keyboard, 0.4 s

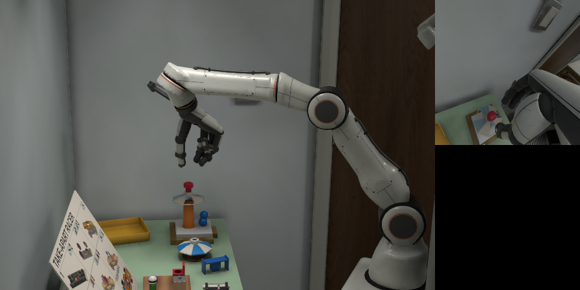R -73 569 1908, -18 98 7, 73 8 68, 46, tips 22 33 176, 33 100 178, 9 100 177, -14 57 93, -30 55 84. Camera 1581, 0 26 96, 100 -1 0

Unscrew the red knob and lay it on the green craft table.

> a4 f16 w8 k1 l4 x9 thumb 0 11 -2 index 0 -4 -1 middle 0 -4 -1 ring 0 -1 -2
